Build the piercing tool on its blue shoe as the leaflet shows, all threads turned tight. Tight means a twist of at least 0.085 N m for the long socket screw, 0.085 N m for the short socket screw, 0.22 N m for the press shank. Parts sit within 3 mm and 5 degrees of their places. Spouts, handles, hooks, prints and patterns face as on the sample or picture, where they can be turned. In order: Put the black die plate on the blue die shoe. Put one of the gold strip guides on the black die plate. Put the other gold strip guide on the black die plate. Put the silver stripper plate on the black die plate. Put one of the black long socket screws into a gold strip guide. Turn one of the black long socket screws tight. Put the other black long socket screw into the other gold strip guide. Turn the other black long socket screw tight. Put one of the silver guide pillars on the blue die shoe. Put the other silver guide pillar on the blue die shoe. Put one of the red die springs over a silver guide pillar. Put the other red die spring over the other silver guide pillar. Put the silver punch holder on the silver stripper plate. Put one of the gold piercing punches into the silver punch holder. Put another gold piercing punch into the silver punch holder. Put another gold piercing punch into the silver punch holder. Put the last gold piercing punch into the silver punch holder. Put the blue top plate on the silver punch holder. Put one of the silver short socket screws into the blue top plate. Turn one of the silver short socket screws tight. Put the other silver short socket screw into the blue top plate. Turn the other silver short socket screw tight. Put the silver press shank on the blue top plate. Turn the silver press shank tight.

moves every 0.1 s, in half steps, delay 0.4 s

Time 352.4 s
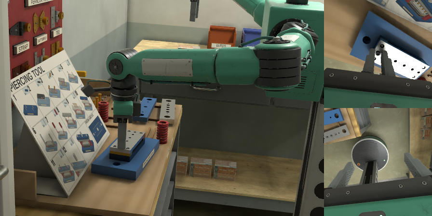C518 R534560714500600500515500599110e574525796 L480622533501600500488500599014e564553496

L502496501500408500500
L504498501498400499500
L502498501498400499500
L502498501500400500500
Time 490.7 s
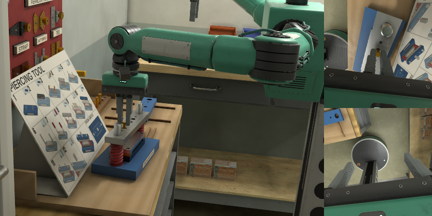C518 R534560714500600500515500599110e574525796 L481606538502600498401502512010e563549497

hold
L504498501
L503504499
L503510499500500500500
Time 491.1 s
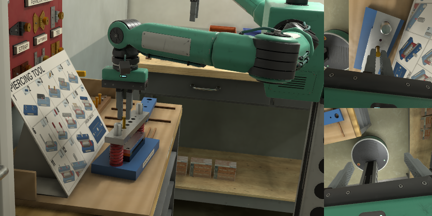C518 R534560714500600500515500599110e574525796 L481604538502600498401502512010e563549497

L503516499
L503524499
L503528499
L503528499
L503528499
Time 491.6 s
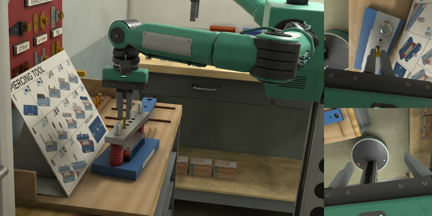C518 R534560715500600500515500599110e574525796 L481604538501600498401502512010e563549497

L503528499
L504524501
L504520501
hold
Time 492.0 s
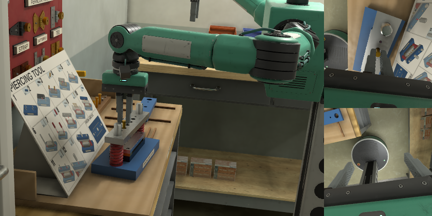C518 R534560715500600500515500599110e574525796 L481608538502600497401502512010e563550497

hold
hold
L503500502
L503490502
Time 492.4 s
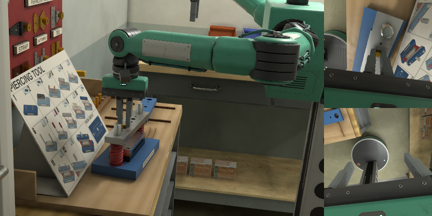C518 R534560715500600500515500599110e574525796 L481610538501600497401502512010e563550497

L503486502e499488502
hold
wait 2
L502494501
hold
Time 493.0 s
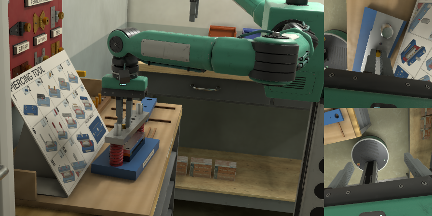C518 R534560714500600500515500599110e574525796 L481609538502600498401502512010e563549497

L502490501
L502482501
L502474501
L503472502
L503476502
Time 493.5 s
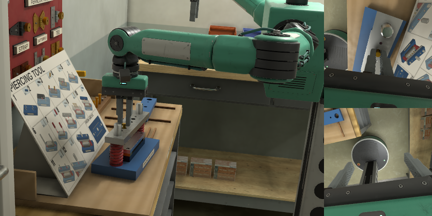C518 R534560714500600500515500599110e574525796 L481608538502600498401502512010e563549497

hold
hold
hold
hold
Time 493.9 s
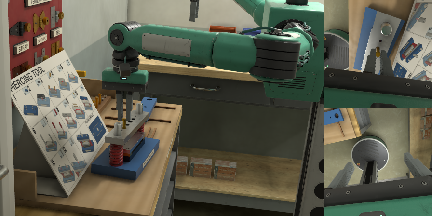C518 R534560714500600500515500599110e574525796 L481604538502600498401502512010e563549497

L503498502501500503500
L503502502499500504500
L504508501
L503516499
L503522499
L503526499501500498500
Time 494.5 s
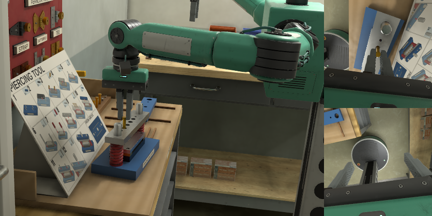C518 R534560714500600500515500599110e574525796 L481604538501600498401501512010e564549497

L503528499
L503528499
L503526499
L504524501
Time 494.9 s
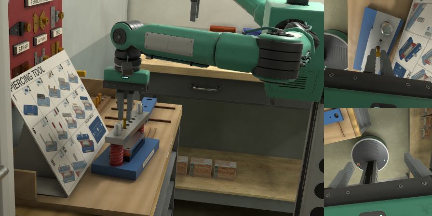C518 R534560715500600500515500599110e574525796 L481606538500600498401500512010e564549497

L504520501
hold
hold
L503500502
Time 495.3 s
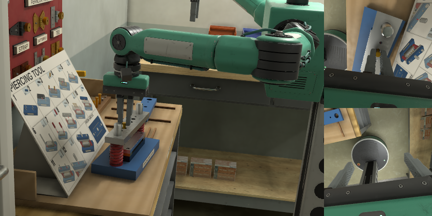C518 R534560715500600500515500599110e574525796 L481609538500600498401500512010e564550496

L503490502
L503488502
hold
hold
hold
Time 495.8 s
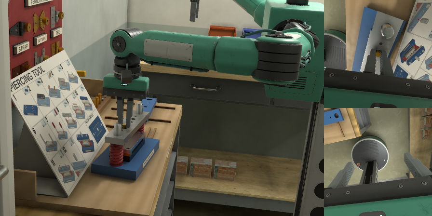C518 R534560714500600500515500599110e574525796 L481609538500600498401500512010e564550496

hold
hold
L502486501
L502476501
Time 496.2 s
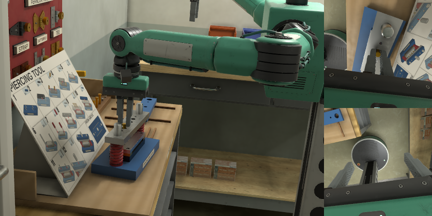C518 R534560714500600500515500599110e574525796 L481609538500600498401501512010e564550496

L502472504
L502474504
L503480502
hold
hold
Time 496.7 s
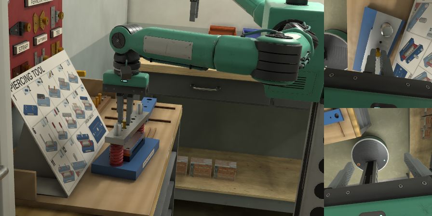C518 R534560714500600500515500599110e574525796 L481606538500600498401501512010e564550496

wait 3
L503496502
hold
hold
L503500502
L503504502
L503512502
L503518502
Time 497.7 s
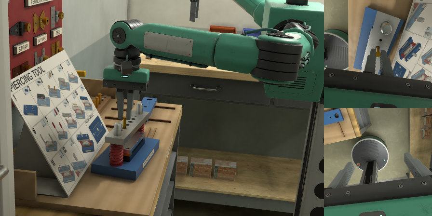C518 R534560714500600500515500599110e574525796 L481604538500600498401500512010e564549496

L502524501
L503528499
L503528499
L503534499
L504538498
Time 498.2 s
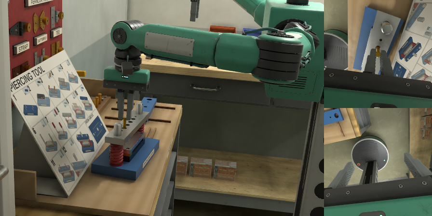C518 R534560715500600500515500599110e574525796 L481605538500600498401500512010e564550496

L504542498501500496500
hold
L504516501
hold
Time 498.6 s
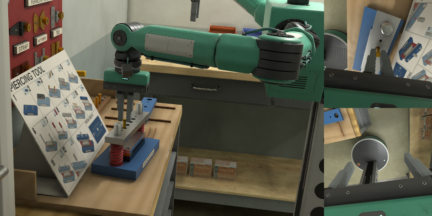C518 R534560715500600500515500599110e574525796 L481607538499600498401500512010e564550496

hold
L503500502
L504492501
L504488501
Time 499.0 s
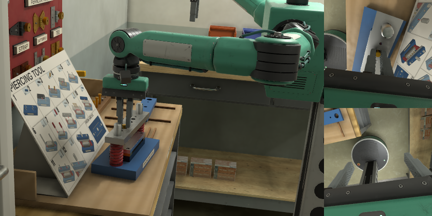C518 R534560715500600500515500599110e574525796 L481610538501600498401501512010e563550497

hold
L503490502
hold
hold
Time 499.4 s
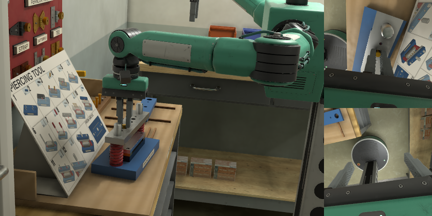C518 R534560714500600500515500599110e574525796 L481609538501600498401502512010e564551496

L505492503
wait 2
L506494502
L508494503
hold
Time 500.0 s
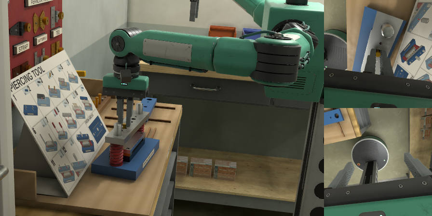C518 R534560714500600500515500599110e574525796 L481609538501600498401501512010e564550496

hold
hold
L508494503
hold
hold
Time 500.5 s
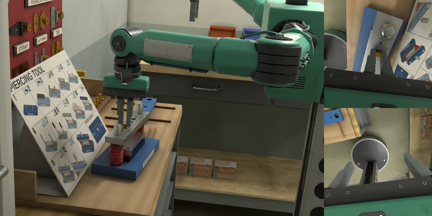C518 R534560714500600500515500599110e574525796 L481609538500600498401500512010e564551496

L506500502
L506506502
L506512502
L506516502
L506522502
L506526502
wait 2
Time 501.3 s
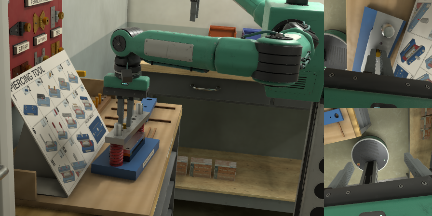C518 R534560714500600500515500599110e574525796 L481609538500600498401500512010e564551496

hold
hold
L504514501
L504514498
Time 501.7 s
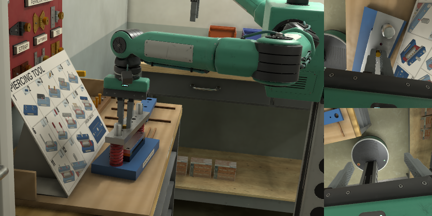C518 R534560714500600500515500599110e574525796 L481611538500600498401500512010e564551496

hold
L503514499
hold
hold
L503510499500500500510
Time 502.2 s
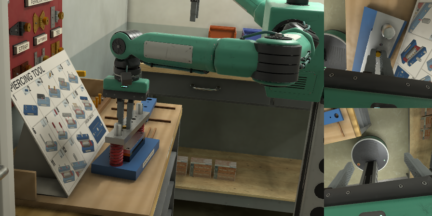C518 R534560715500600500515500599110e574525796 L481611538500600498401501512010e564551496

L503502499500500500508e499490502
L503496499501500498500e500494500
L502492501e500496500
L503490502502500501500
L503486502
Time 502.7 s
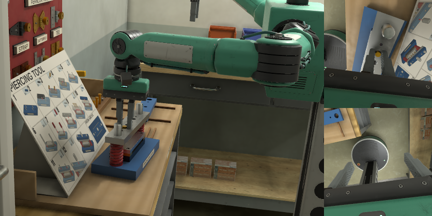C518 R534560715500600500515500599110e574525796 L481611538500600498401500513018e564550496

L503490502502500501500
L503496502500500500482
L502500501
L502502501
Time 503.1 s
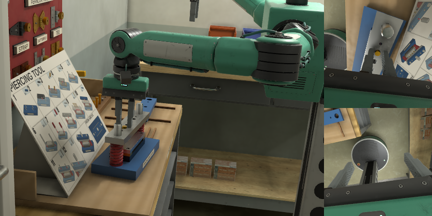C518 R534560714500600500515500599110e574525796 L481609538500600499401500513018e564550496

L502504501
L503506502
L504510501
L503518499
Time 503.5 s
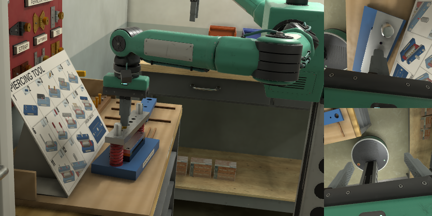C518 R534560714500600500515500599110e574525796 L481609538500600499401500513000e564550496

L503522499
L503524499501500498500
hold
hold
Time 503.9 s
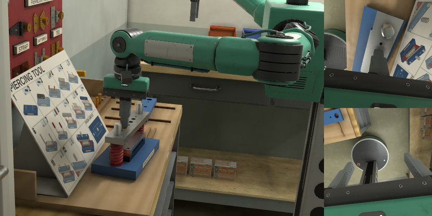C518 R534560715500600500515500599110e574525796 L481610538499600499401500513000e564550496

hold
L503516499
L503510499
L503500499
L503488502
L500476514
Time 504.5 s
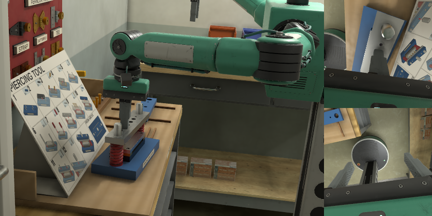C518 R534560715500600500515500599110e574525796 L481611538500600500401500513000e564550496

L492462533500500500510
L483468561500500500508
L474478584500500500505
L470488598e428464543
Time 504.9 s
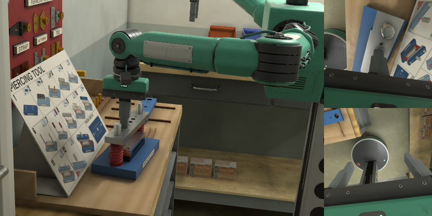C518 R534560714500600500515500599110e574525796 L481608539500600500401500513000e564550497

L469494600500500500510e426462549
L469496602e424468555
L470500601501500503514e427476557
L470504601e428480563
